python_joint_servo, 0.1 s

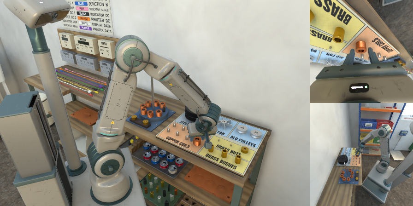R joints -9 14 -17 126 47 50 -121, 460 71 45, 8 49 -87, -99 17 0, 42. Torso joints 370. Base. Camera 78 -622 668, 23 84 -49, 96 -29 -4
arm.servo_j([-0.157, 0.253, -0.289, 2.192, 0.819, 0.873, -2.120])
arm.gripper.move(0.042)
torso.move(0.370)
base.move(0.000, 0.000, 0.000)

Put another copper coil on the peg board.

arm.servo_j([-0.186, 0.199, -0.284, 2.162, 0.759, 0.919, -2.030])
arm.gripper.move(0.045)
